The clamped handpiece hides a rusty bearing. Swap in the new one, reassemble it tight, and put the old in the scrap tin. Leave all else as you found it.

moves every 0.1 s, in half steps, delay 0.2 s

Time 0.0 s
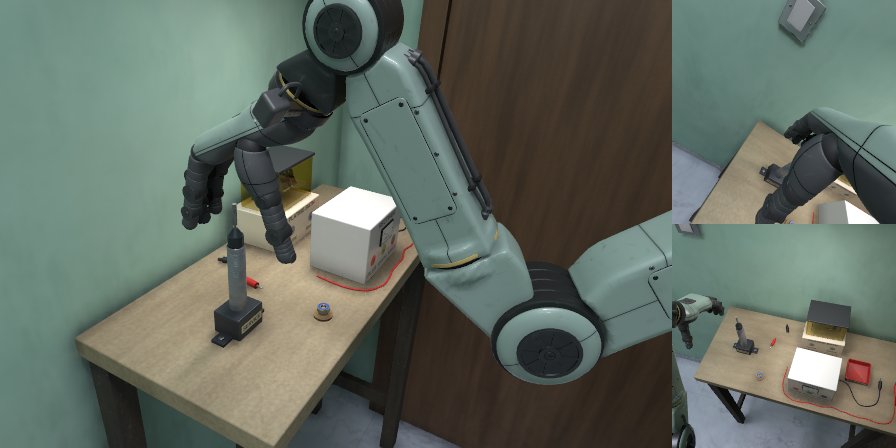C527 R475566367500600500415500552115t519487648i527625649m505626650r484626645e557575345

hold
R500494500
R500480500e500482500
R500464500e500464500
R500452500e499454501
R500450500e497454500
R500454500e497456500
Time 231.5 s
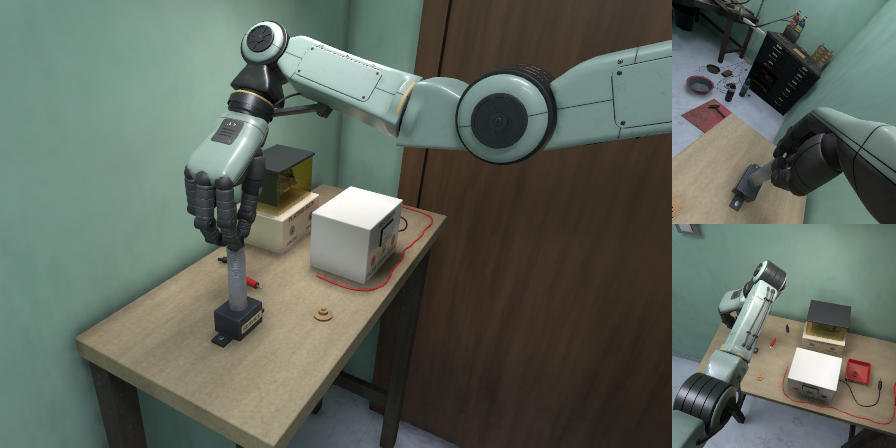C527 R468581395499600500455500411015t519537649i532572651m508570651r487549580e551531380

R500500500500544500500t502521493i498488496m500492496
R500500500500550500500t503520494r500500496
R500500500500560500500r500500497
R500500500500566500500r500500497
R500500500500572500500r500500497
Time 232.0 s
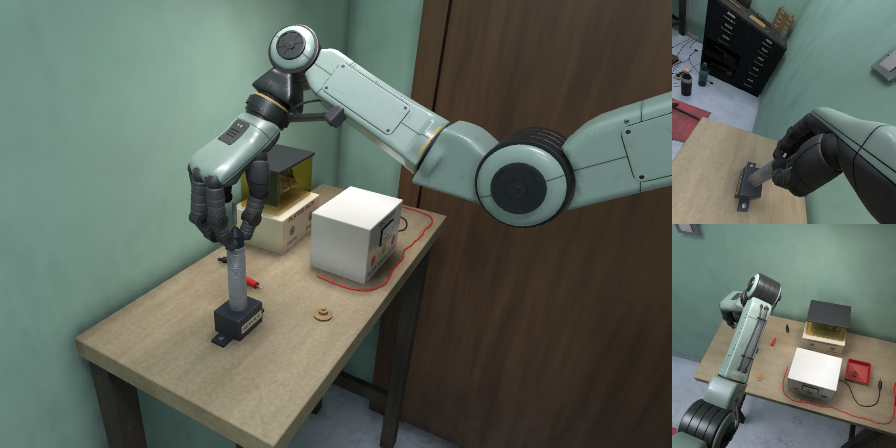C527 R469582395500600500426500433011t518539648i532570650m508569649r487549576e559548375

R500500500500576500500r500501497
R500500497500576500500
R500500497501578501500r500501497
R499500499501578501500
R499500499500578500500r500501497
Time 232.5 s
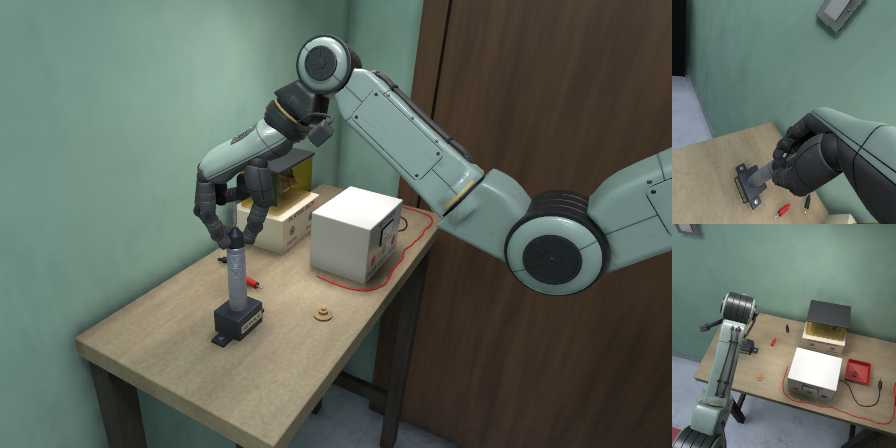C527 R469582395500600500400500501011t518539649i532570650m508569649r487549571e567563364

R499500499501578499500
R497500497501578499500
R497500497500578497500t505520494r500501499
R497500497500580497500
R497500497501582499500
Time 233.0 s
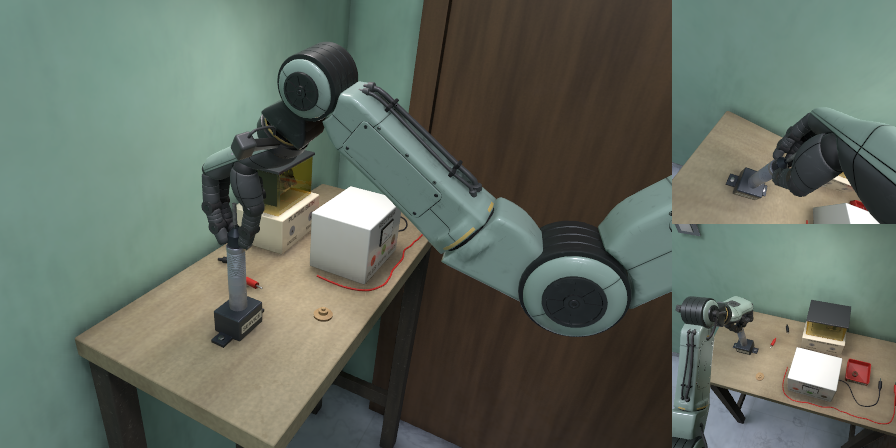C527 R469582395499600500428499569011t518539649i532570650m508569649r487551568e566566353

R497500497501582499500
R496500499500578497500
R496500499500570497500
R496500499500564497500
R496500499499558499500
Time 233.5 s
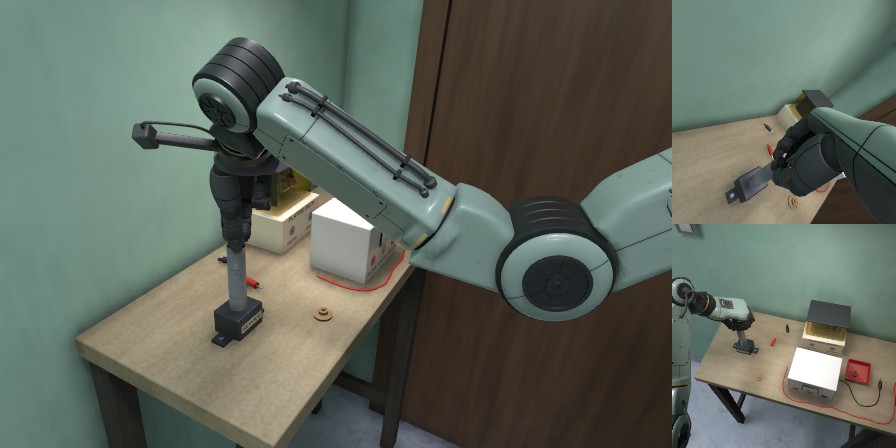C527 R469582395499600500496500600011t518539649i532570650m508569649r487551567e554555347

R496500499499546499500
R497500500499536499500
R497500500499532499500
R497500500499532499500
R496500499499530499500t507519494
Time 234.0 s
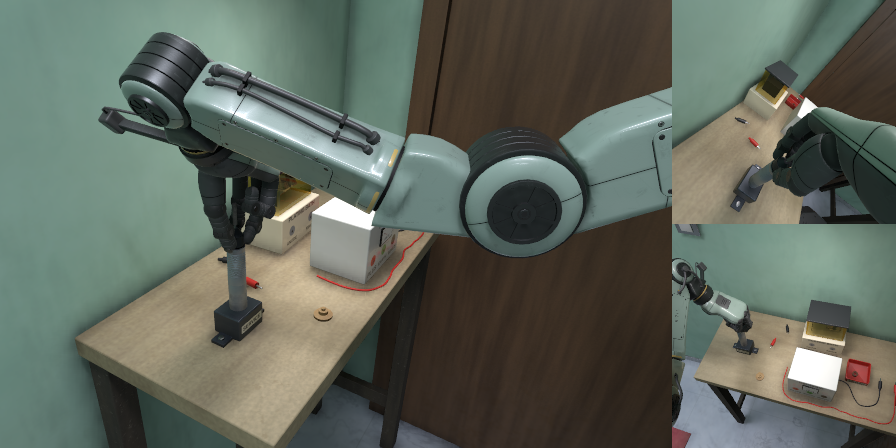C527 R469582395499600500541500591011t518540649i532570650m508570649r487551567e543539348

R497500500499526499500
R497500500499516499500
hold
hold
R499500501500500500500
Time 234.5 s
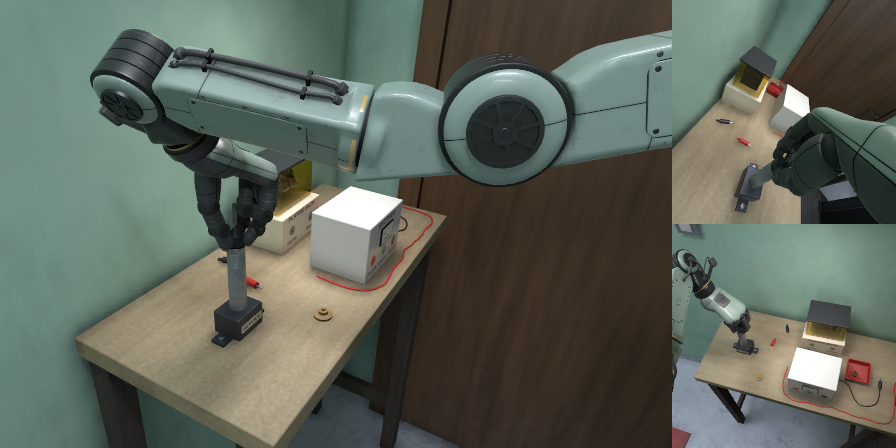C527 R469582394500600501565500576011t518540649i532570650m508570649r487551567e536524350

hold
hold
hold
hold
R497500500499496499500t503510497i498494498m499496498
R497500500497494500500t500501500i500499500m500499500
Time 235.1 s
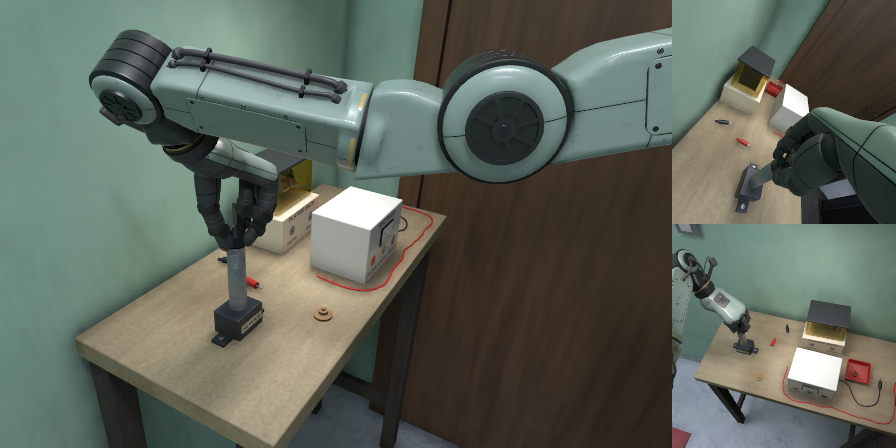C527 R469582394500600501566499575011t518540649i532570650m508570649r487551567e536524350

R497500500497488500500t500499500i500501500m500501500
R497500500499482499500
R497500500499472499500t501499500i500501500m500501500
R499500501499462499500t501499500i500501500m500501500
R500502500500456500500t501495500i500505500m501505500r500500501
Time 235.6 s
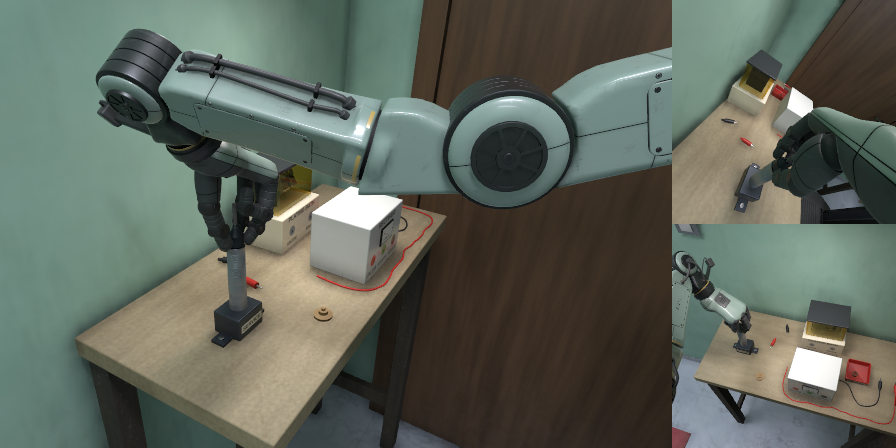C527 R469582395499600501559500581015t518538649i532572651m508572650r487551567e538530349

R501502499500456500500t501494499i499506499m501506499r500498506
R501502499501452499500t501496500m500506499r500497508
R500502500501442499500t501500500m500503500r500497508
R503502500499434499500t500502500m499500500r500499506
R503500500500428500500t500502500r500500504
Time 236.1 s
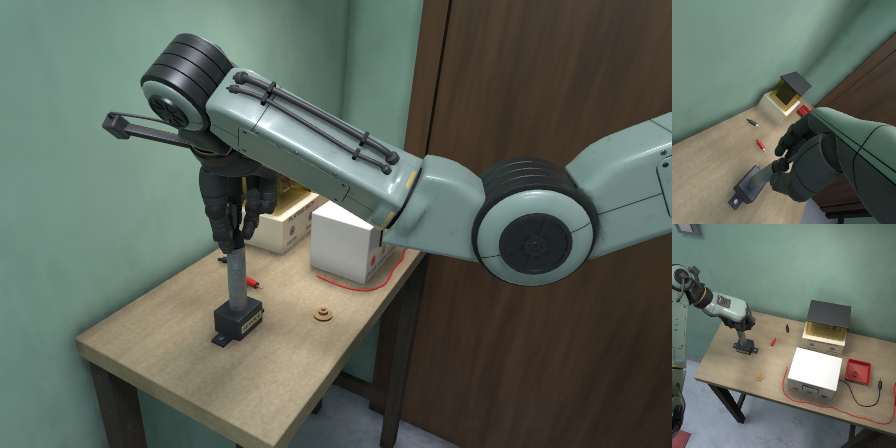C527 R468581395499600501523500597026t519533648i531577650m509578649r487549572e547547347

R501500501500422500500m500499500r500500503
R501500501500420500500r500500502
R501500501499420501500
R500502503499422501500
R500502503500422500500
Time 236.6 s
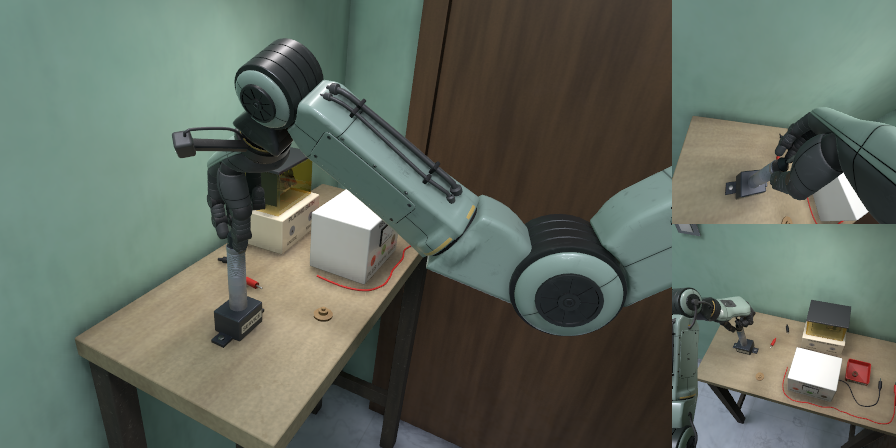C527 R469581395500600501447499585025t519534649i531578650m508578650r487548579e561563349

R501502501499422499500
R499500501497422500500
R499500501497422500500
R500500503497422500500
R500500503497422500500
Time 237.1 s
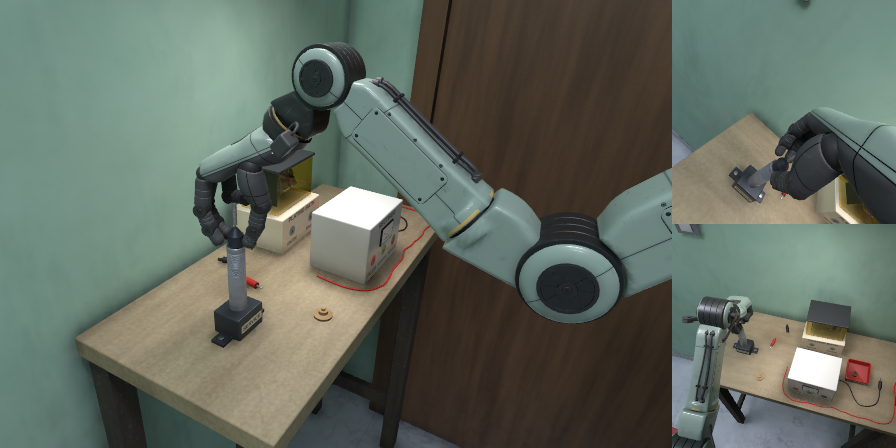C527 R469582395500600501403500526024t519535649i531578650m508578650r487548580e568566358

R499500501497422500500
R500500500497422500500
R500500500499428499500
R500500500499434499500
R500500500499438499500
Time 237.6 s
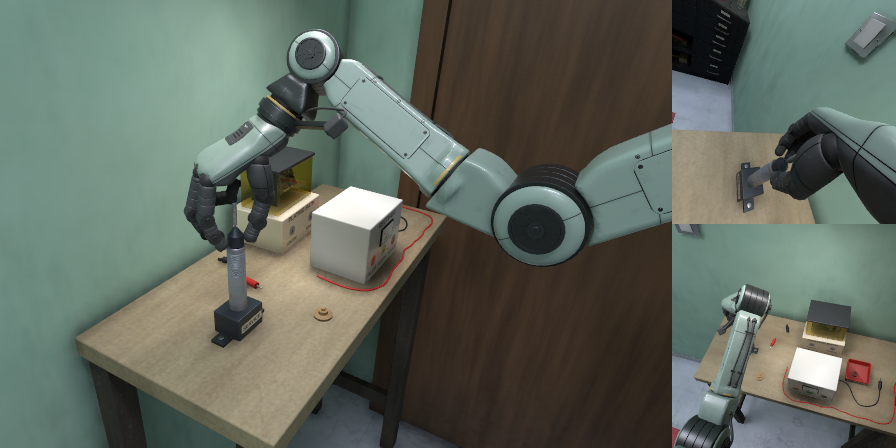C527 R469582395499600501412500453024t519535649i531578650m508578650r487548580e563556371

R500498500499452499500
R500498500499464499500
R501500499500468500500
R500498500500470500500
R500498500500470500500
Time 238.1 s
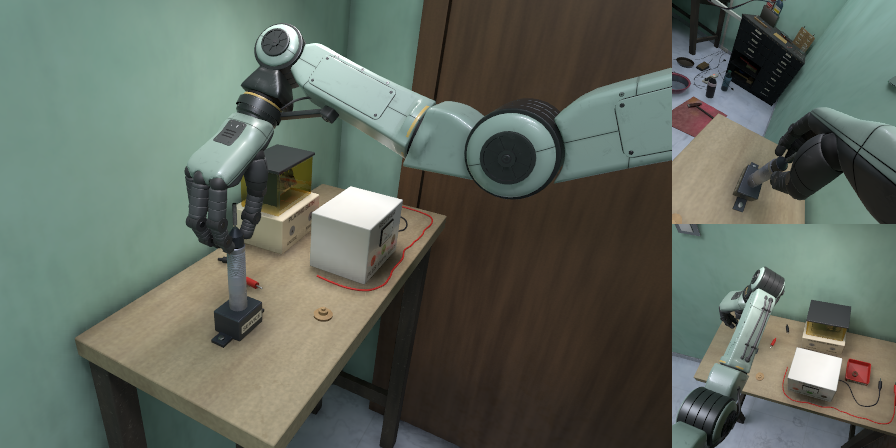C527 R468582395500600500443500418024t519535649i531578650m508578650r487548580e554539378

R500498500500470500500
R500500500500478500500
hold
hold
hold
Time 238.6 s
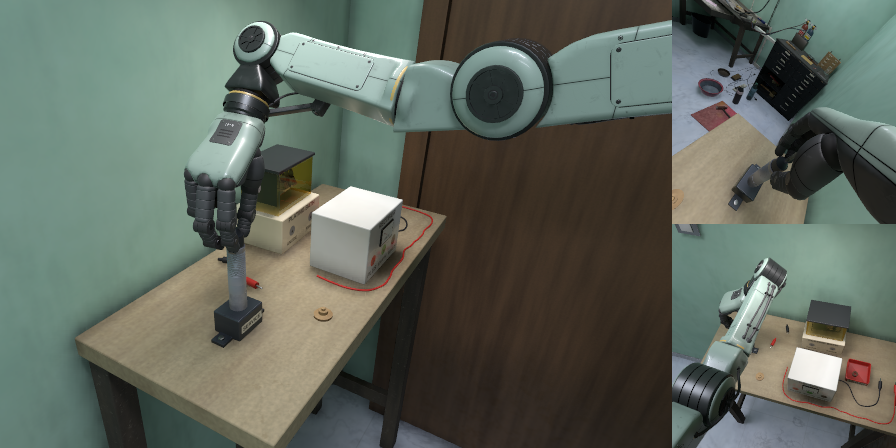C527 R468582395500600500465500406024t519535649i531578650m508578650r487548580e548523381

R500500500500502500500t500503500i500497500m500497500
R500500500500504500500t500505500i500496500m500496500
R500500500500506500500i500496500m500495500
R500500500500508500500t500504500i500495500m500495500
R500500500500512500500t500499500i500495500m500495500
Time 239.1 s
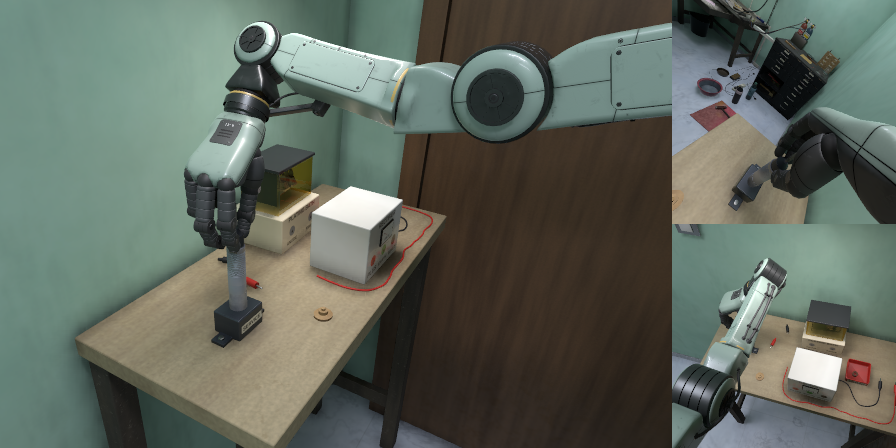C527 R468582395500600500464500407020t520537649i531576650m508576650r487548580e548524381

R500500500500518500500i499500500m500495500
R500502500500528500500m500495500
R500500500500538500500t501506499i499496499m500499499
R503500500500544500500t501516496i499490498m499495497r500500497
R503500500500544500500t503526491i498486496m499490494r500500496
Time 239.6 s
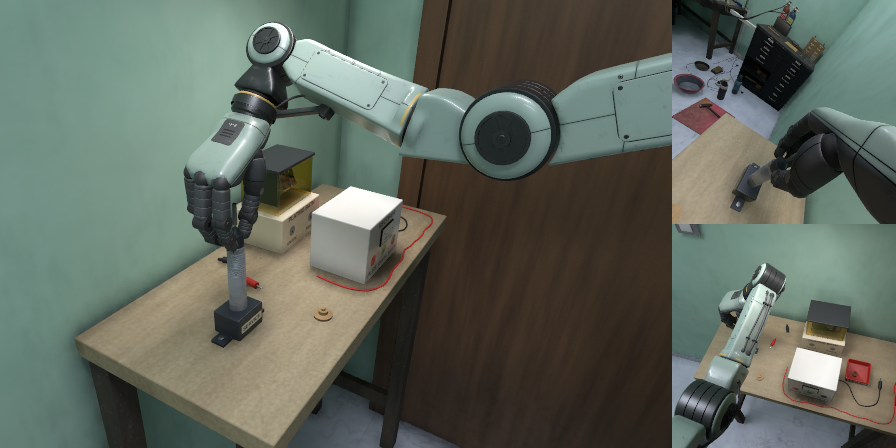C527 R468582395500600500449500414016t519536649i531574650m509569650r487548580e552534379

R501500499500548500500t504528490i498486495m499487494
R501500499500560500500t506528490i497485495m499487494r500500496
R501500499500570500500t506527490
R501500499500574500500r500500497
R500500497500576500500i497485494r500501497
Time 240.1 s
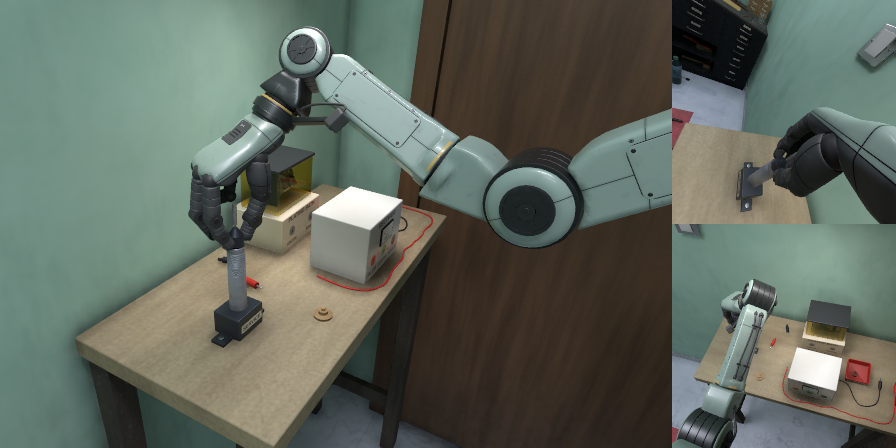C527 R469582395500600500415500447011t517540648i531571650m508569649r487548575e561552373

R500500497500578500500
R499500496501578501500t507527490i497484494m500491496r500501497
R499500496503578500500
R499500496501578499500r500501497
R497500494501580499500
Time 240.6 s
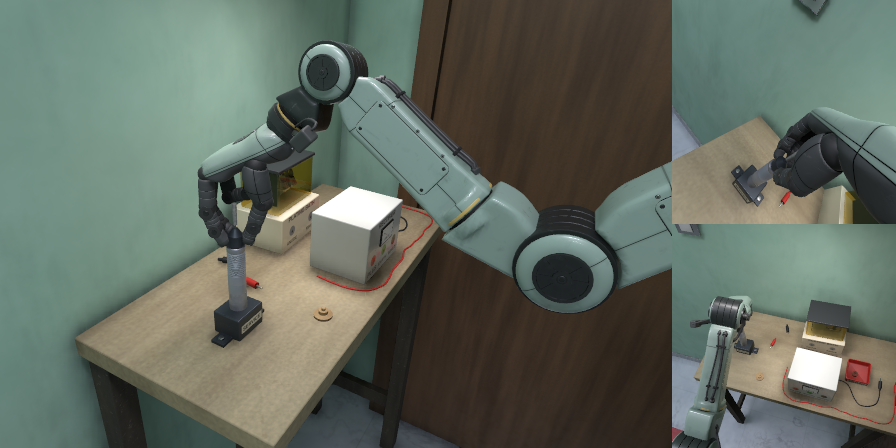C527 R469582395499600500403499525010t517540648i531571650m508567648r487549570e568565361

R496500496501580499500
R496500496500580500500t508527490r500502499
R496500496500580500500
R493500496500582497500
R493500496500580497500
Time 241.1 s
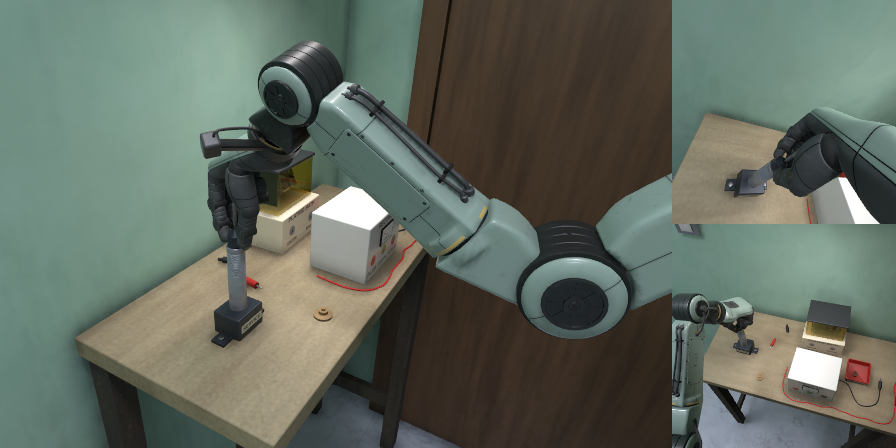C527 R470582395499600500448500585010t518540648i531571650m508567649r487551567e564565351

R493500496501580499500
R492500497501572499500
R493500499499560499500
R493500499499554499500
R492500500500552500500
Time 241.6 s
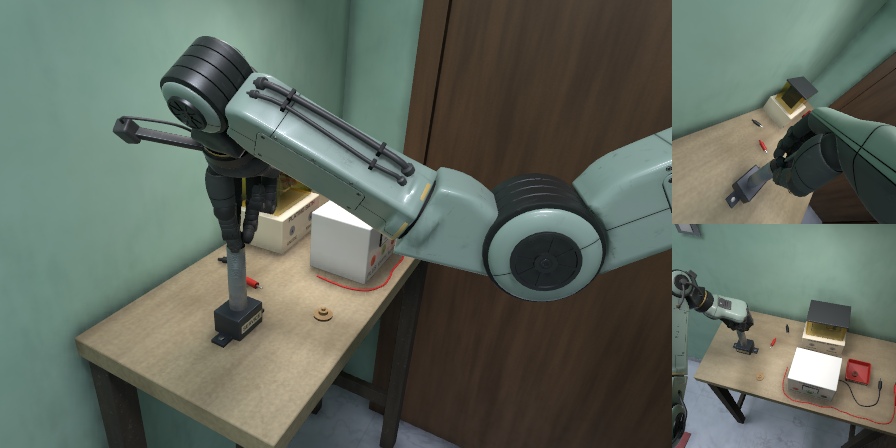C527 R470582395499600500518500598010t518540648i531571650m508567649r487552567e550551347

R492500500500536500500
hold
R493500501499502499500t509527490i497483493m500492496
hold
hold
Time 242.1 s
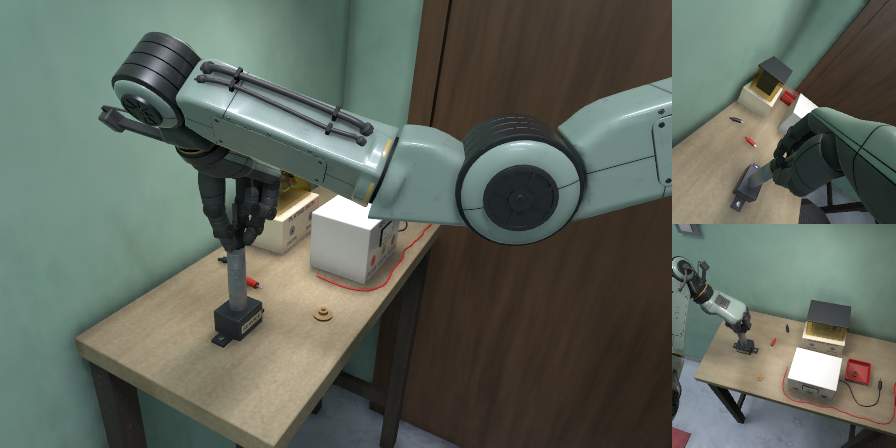C527 R469582394500600500548500588010t518540648i531572650m508567649r487552567e542538348

R497502500500500500500
hold
hold
hold
hold
R499502501500500500500
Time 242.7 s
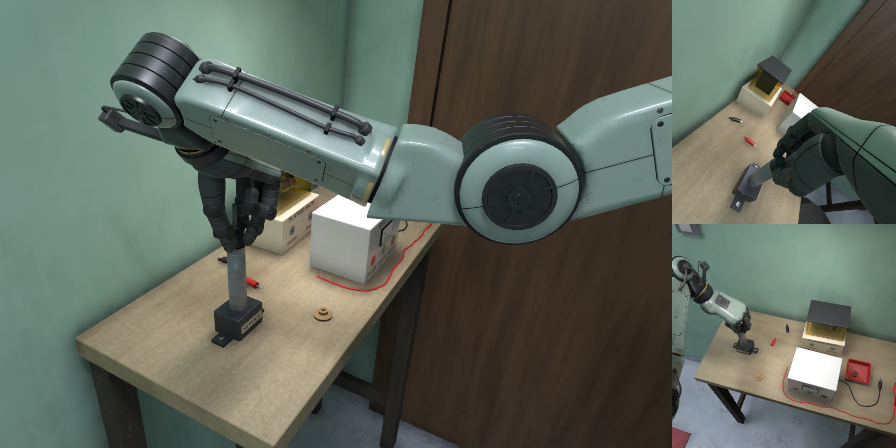C527 R470582394500600501549500587010t518540648i532571650m508567649r487552567e542537348

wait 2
Rt509527490i496482493m499493497
R497500500499498499500t506517495i497489496m499496498
R494500503499496499500t501503500i499498500m500499500
R493500501499492499500t500499500i500501500m501501500
R493500501500486500500m501501500
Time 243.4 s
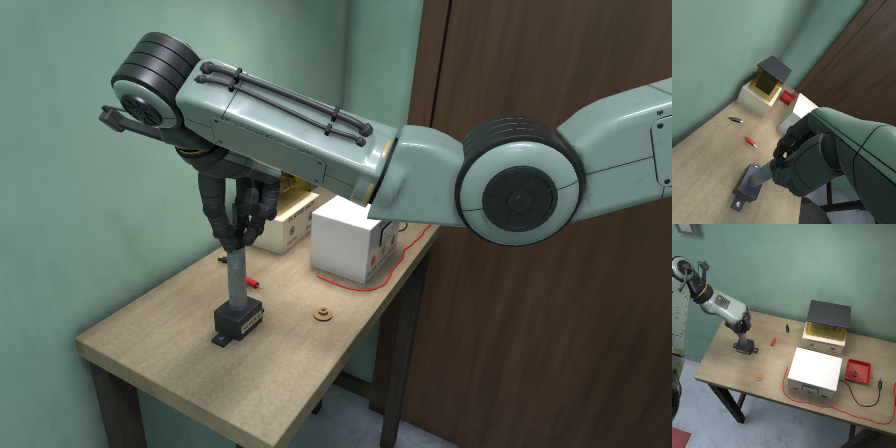C527 R469582394500600500548500588010t518540648i532572650m507567649r487552567e542538348

R493502501500474500500t501500499i500501499m500501499
R496500501500456500500t501499500m500501500
R496500501500444500500t501497500i500504500m500504500
R496500501500436500500t502495500i500505500m501508500r500498505
R497500500500426500500i499504500m501510500r500498506
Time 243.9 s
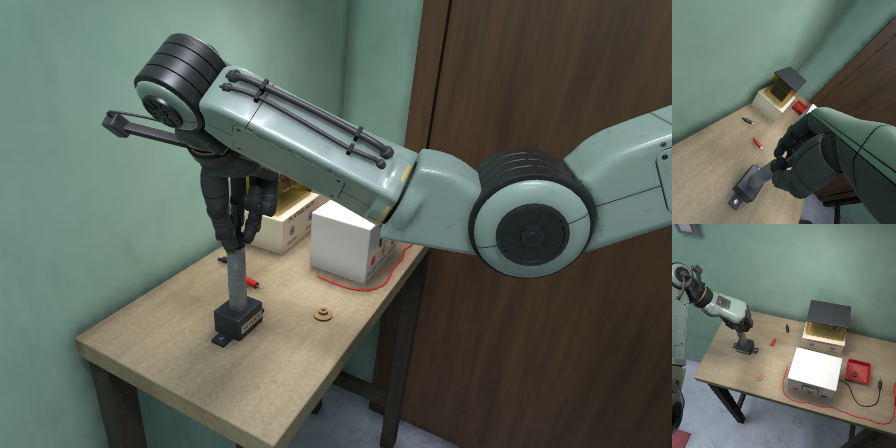C527 R469582395499600500525500597016t518537649i532574650m508570649r487552567e546545347

R500502500501420499500t501499500m500509501r500499506
R501502501501420499500i499500500m500503501r500499507
R501500501500420500500t500502500m500499501r500499506
R501500501499418501500m500497500r500498505
R501502501500418500500
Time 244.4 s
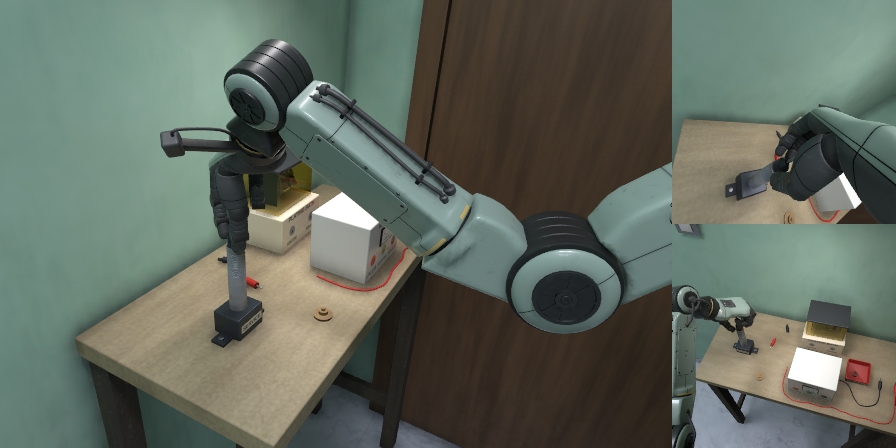C527 R469582395500600501462500592027t519533649i531578650m508581650r487550574e560561349

R501502501500420500500
R499500501497422500500
R499500501497438500500
R500500503499468501500
hold
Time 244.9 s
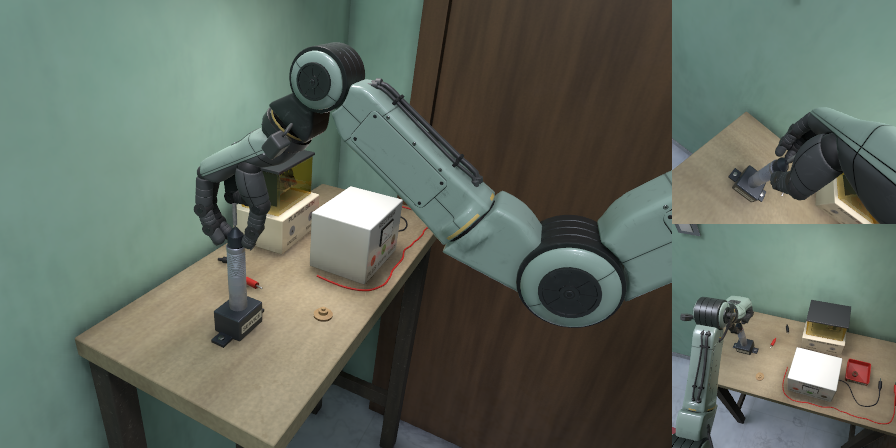C527 R469582395500600501406500535024t519535648i531578650m508578650r487548579e568566357

hold
Ri500499500m500499500
Rt500504500i500496500m500495500
R500500500500502500500
Rt500504500i500496500m500495500
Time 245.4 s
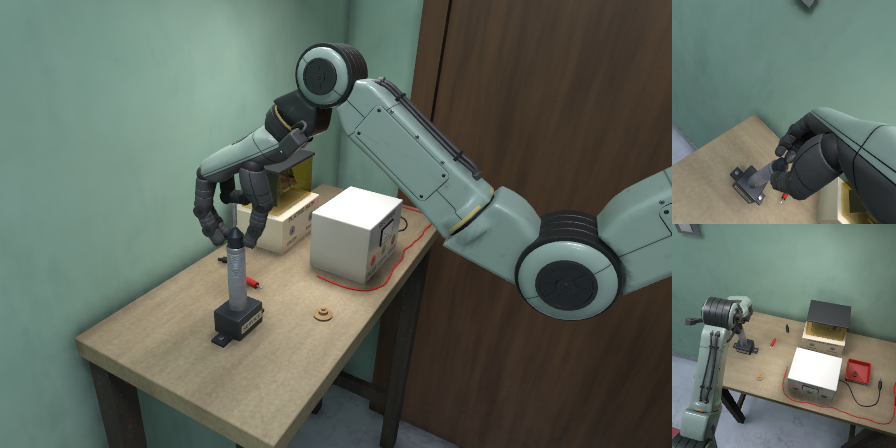C527 R469582395499600500404499527024t519535648i531577650m508577650r487548579e568566360

R499500499500502500500t500499500i500495500m500495500
Rm500495500
R500500500500504500500i500495500m500495500
R501500499500510500500t501507499i500498499m500498499
R501502499500518500500t502518496i499494498m499494497r500501497
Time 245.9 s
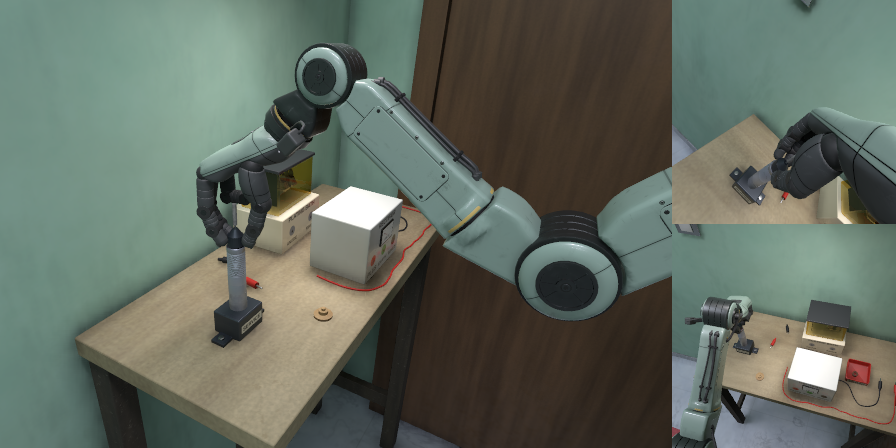C527 R469582395499600500404499529016t519535649i531571650m508570650r487548579e568566359

R501502499500526500500t503527491i498490496m499490494r500500496
R501500499500538500500t504528490i497488496m499488494
R500500500500550500500t504528490i497486495m499486494r500500497
R499500499501558499500t503527490r500500497
R499500499500562497500r500500497
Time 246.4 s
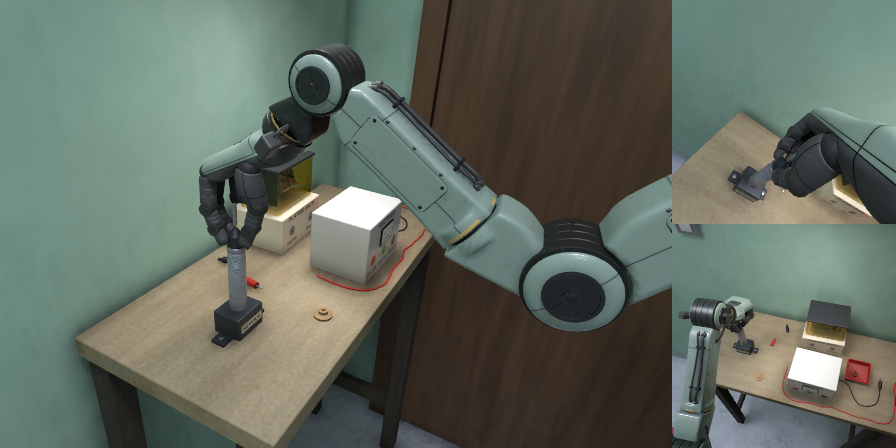C527 R469582395499600500415499552011t519540648i531570650m508570649r487548576e568567356

R499500499499564499500r500501497
R499500499500564500500r500501497
R499500499501564499500
R499500499501560499500i498487495r500501497
R499500499500538500500
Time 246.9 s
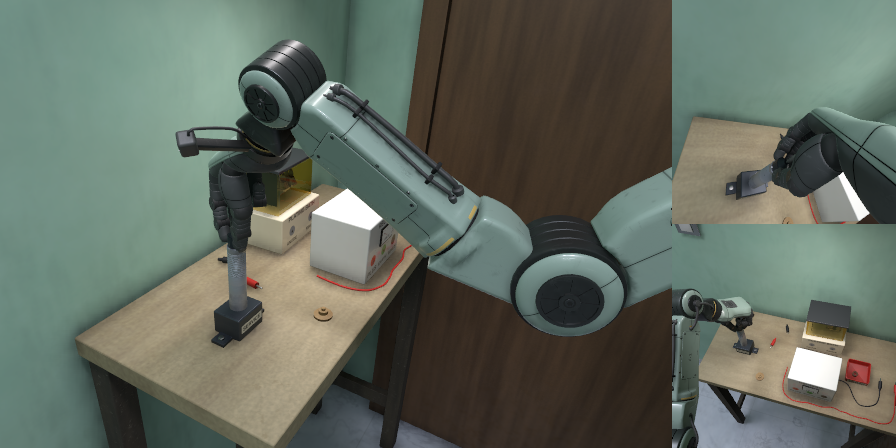C527 R469582395499600500459500591011t519539648i531570650m508569650r487549571e561563350

hold
R500500500r500502498
hold
R499500499500506500500
R499500499499534499500
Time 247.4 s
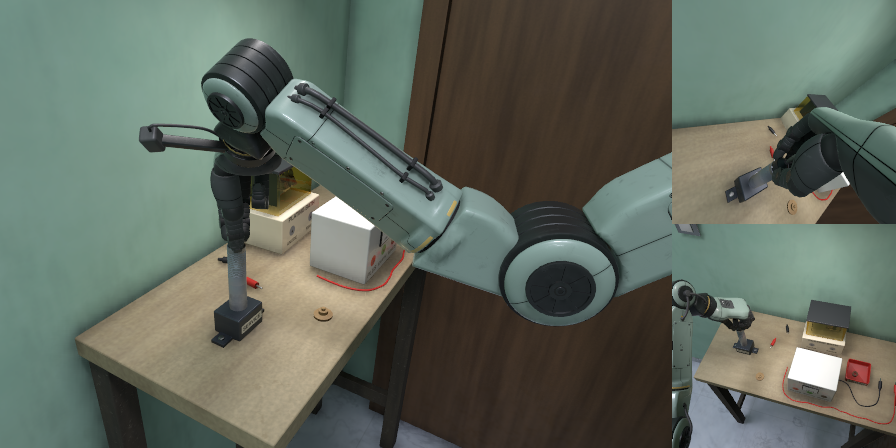C527 R469582395499600500481499598011t518539648i531569650m508569650r487551568e556559348

R499500499499562499500
R499500499500568500500
R499500499500562500500
R499500499500554500500
R499500499500544500500
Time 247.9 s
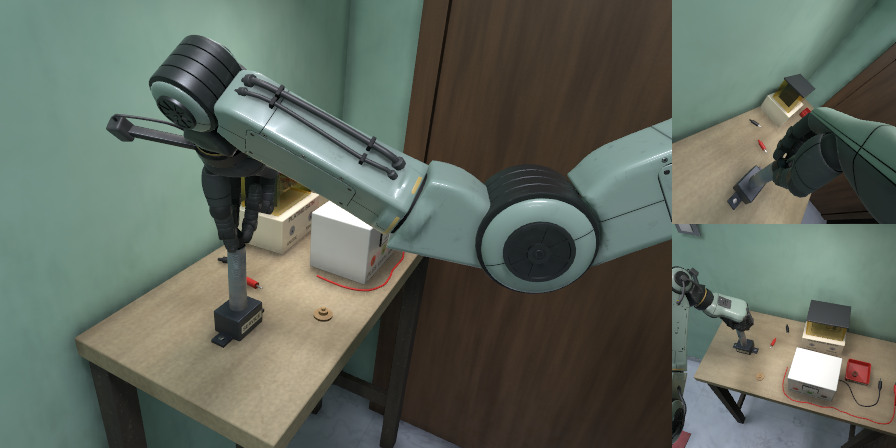C527 R469582395499600501523500597011t517539648i531569650m508570650r487552567e549549347

R499500499497536500500t507527490m499486493
R499500499497534500500
R499500499500532500500
R500500497500526500500
R500500497499514501500
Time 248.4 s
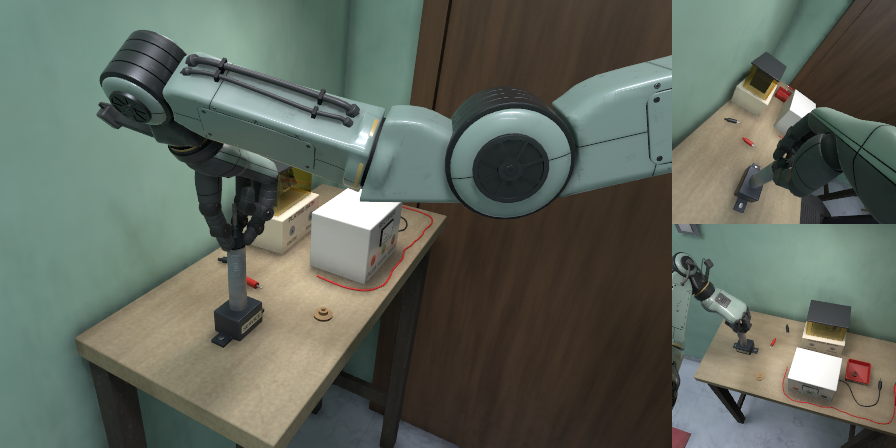C527 R469582395500600500558500581011t517540648i531569650m508570650r487552567e539532349

hold
hold
R500500497500498500500t505515496i498493498m500492497
R499500499500496500500t500501500i500499500m500499500
R499500499500490500500t500499500i500501500m500501500
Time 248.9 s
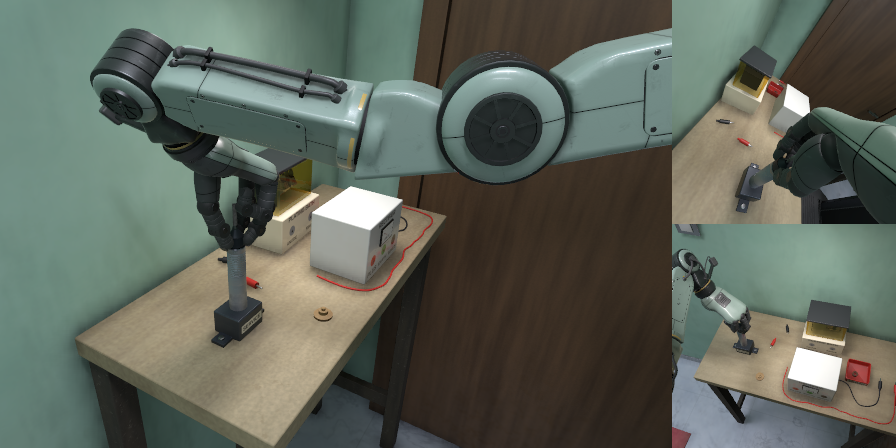C527 R469582395500600500565500576011t517540648i531569650m508570650r487552567e536524350

R499500499500482500500
R499502499499472501500t500500499i500501499m500501499
R500502500500464500500t500499500
R500500500500458500500t500495500i500504500m500504500
R500500500500458500500t501495500i499507500m500507500r500498505
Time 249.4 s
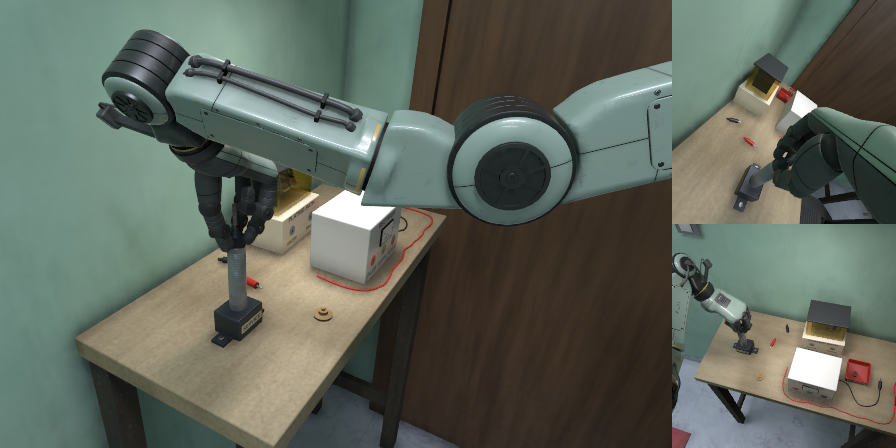C527 R469582395500600500553500585015t517538648i532572650m508572650r487552567e540533349

R501500501500454500500t502497500m500507500r500496508
R500502500500442500500t502500500i499503500m501504500r500497509
R503502500500434500500m501500500r500499507
R503500500501428501500r500500505
R501500501501424501500m500498500
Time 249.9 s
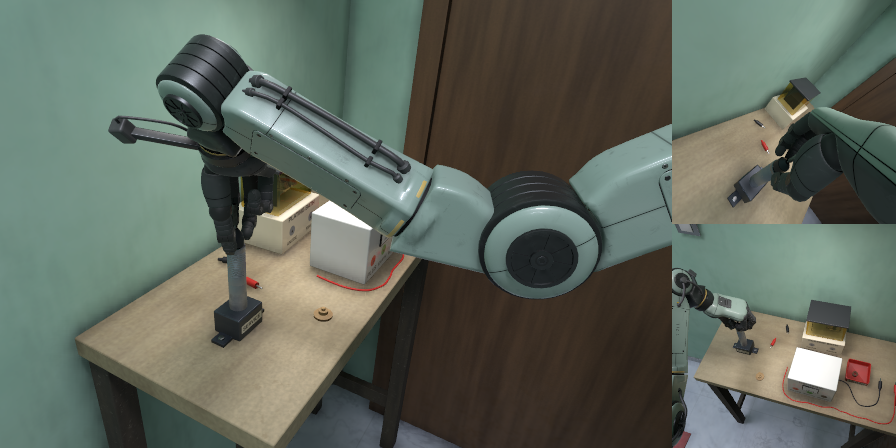C527 R468582394500600500504500600026t518534648i531578650m508580650r487548575e550551347

R501502501500420500500t501500500
R501502501500420500500r500500501
R500500503500422500500
R500500503499422501500
R501500501497422500500
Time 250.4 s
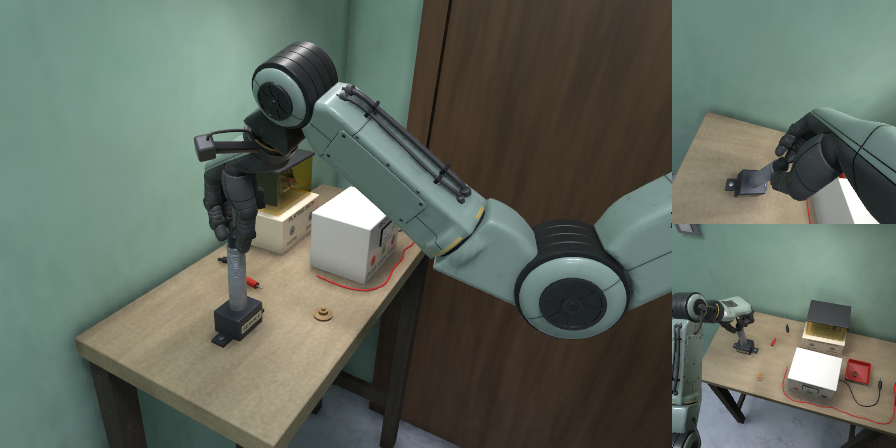C527 R469582395500600501435499576024t519534648i531578650m508578650r487549579e563565351

R500500503497422500500
R499502501499422501500
R499500501499422501500
R499500501499422499500
R500500503499422499500
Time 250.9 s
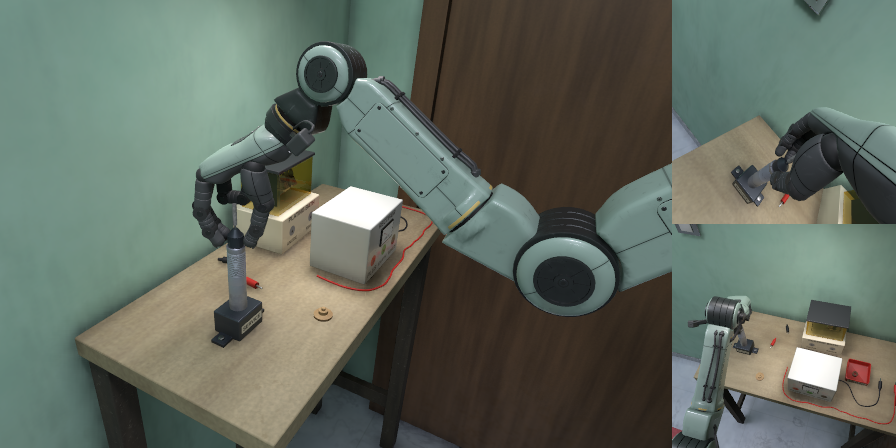C527 R469582395500600501402499519024t519534648i531578650m508578650r487549580e568565361

R501500501497422500500
R500500500496428499500
R500500500497434497500
R500498500499438499500
R500498500500450500500
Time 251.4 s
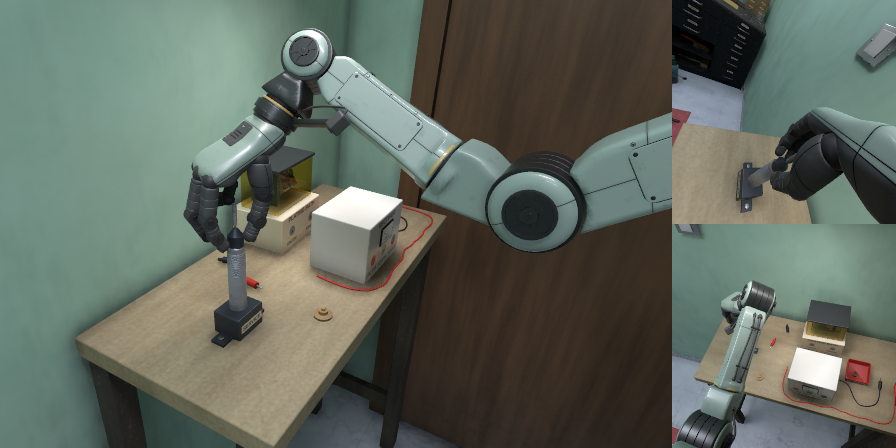C527 R469582395499600500418500443024t519534648i531578650m508578650r487549580e562553373

R500498500500464500500
R500500500500470500500
R500500500500470500500
R500500500500470500500
R500498500500470500500
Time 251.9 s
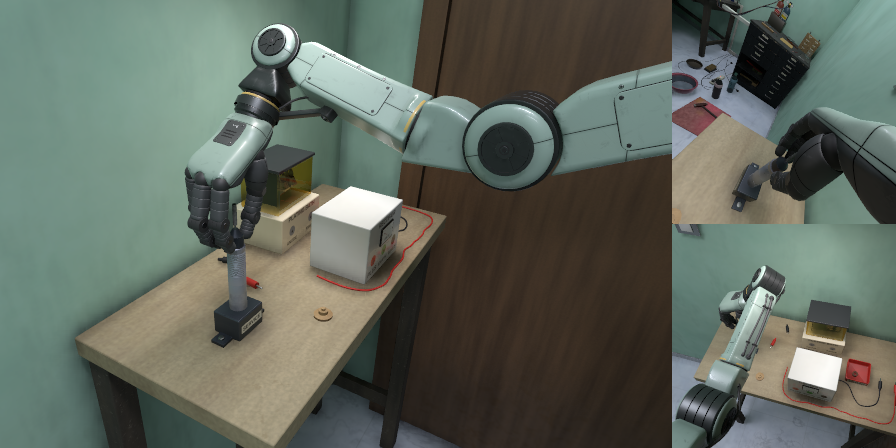C527 R468582395499600500448500415024t519534648i531578650m508578650r487549580e553537379

R500498500500478500500
hold
hold
Rt500499500i500501500
Rt500503500i500497500m500497500
